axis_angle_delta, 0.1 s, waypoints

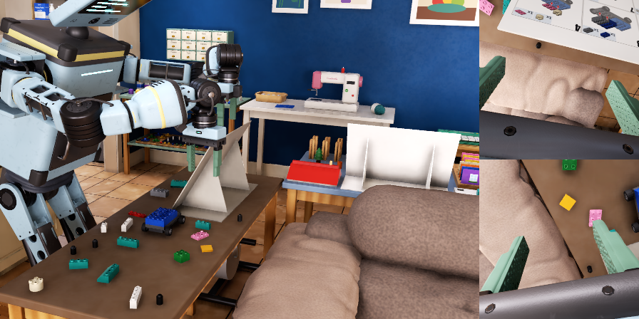R 582 -178 258, 1 0 -100, -98 21 -1, 70. L 529 151 333, 0 0 -100, 0 100 0, 110. Base. Camera 1056 -1364 655, -29 92 -28, 95 31 4

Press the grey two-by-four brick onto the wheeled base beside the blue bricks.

right position: -0.1 0.0 0.1; rotation: -0.03 -0.15 -0.99 0.6
left position: -1.5 0.3 -0.6; rotation: 0.92 0.32 0.23 0.1
base: -0.1 0.0 0.0
